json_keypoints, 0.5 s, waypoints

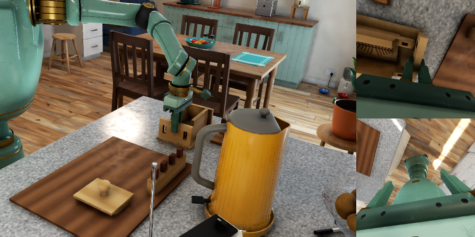R 345 -44 448, 0 0 -100, 0 -100 0, 110. L 296 627 62, 0 0 -100, 76 -65 0, 12. Base. Camera 1275 375 568, -88 23 -42, 22 97 8
{"right": {"points": [345.8, -44.5, 567.5, 345.3, 20.5, 447.5, 345.4, -109.5, 447.5]}, "left": {"points": [295.9, 627.4, 182.5, 307.8, 616.5, 62.5, 283.4, 637.1, 62.4]}, "base": [0.0, 0.0, 0.000]}

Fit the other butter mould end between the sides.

{"right": {"points": [346.1, -44.1, 567.4, 345.5, 20.9, 447.4, 345.6, -109.1, 447.4]}, "left": {"points": [286.1, 635.3, 179.4, 296.5, 625.4, 59.3, 273.8, 644.6, 59.4]}, "base": [0.0, 0.1, 0.000]}
